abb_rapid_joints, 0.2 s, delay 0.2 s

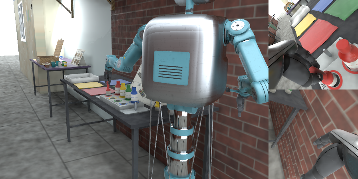R joints -36 30 -7 137 6 -57 19, 250 -240 100, 0 0 -100, 98 18 0, 96, tips 15 -12 123, 21 106 124, 4 106 125. L joints 17 41 48 57 11 -61 5, 319 775 145, 0 0 -100, -49 -87 0, 13, tips 15 -29 124, 21 -56 125, 3 -58 125. Torso joints 435. Base. Camera -1187 -489 532, 81 54 -22, 56 -83 0
T_ROB_R: MoveAbsJ [-35.8,30.2,-7.4,136.9,6.3,-57.0,19.5], vmax, fine, tool0;
T_ROB_R: g_MoveTo 96.0;
T_ROB_R: Set_thumb [15.0,-12.0,123.1];
T_ROB_R: Set_index [21.2,105.6,124.3];
T_ROB_R: Set_middle [4.0,106.3,125.3];
T_ROB_L: MoveAbsJ [16.9,40.8,48.2,56.8,11.1,-60.9,4.7], vmax, fine, tool0;
T_ROB_L: g_MoveTo 12.9;
T_ROB_L: Set_thumb [15.5,-29.0,124.3];
T_ROB_L: Set_index [21.0,-55.6,125.0];
T_ROB_L: Set_middle [3.0,-58.0,125.1];
Set_torso [434.8];
Set_base [0.0,0.0,0.0];

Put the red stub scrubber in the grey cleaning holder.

T_ROB_L: MoveAbsJ [17.4,40.9,47.8,55.3,11.0,-59.6,4.6], vmax, fine, tool0;
T_ROB_L: g_MoveTo 0.5;
T_ROB_L: Set_thumb [14.6,-40.1,121.3];
T_ROB_L: Set_index [20.6,-52.0,123.8];
T_ROB_L: Set_middle [3.9,-50.1,121.2];
